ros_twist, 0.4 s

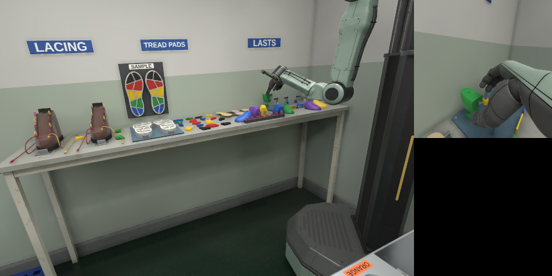R 450 -438 957, 43 -50 -75, -36 -86 36, 63, tips 19 15 148, 30 97 150, 8 97 150, -13 48 79. Base. Camera 292 1084 1111, 38 -87 -31, -92 -38 -7

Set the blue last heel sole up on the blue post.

twist: {linear: {x: -0.035, y: 0.078, z: -0.017}, angular: {x: -0.33, y: 0.53, z: 0.84}}
gripper: {position: 0.063}
thumb: {thumb_x: 0.000, thumb_y: 0.000, thumb_z: 0.000}
index: {index_x: 0.000, index_y: 0.000, index_z: 0.000}
middle: {middle_x: 0.000, middle_y: 0.000, middle_z: 0.000}
ring: {ring_x: 0.000, ring_y: 0.000, ring_z: 0.000}
cmd_vel: {linear: {x: 0.000, y: 0.000}, angular: {z: 0.000}}
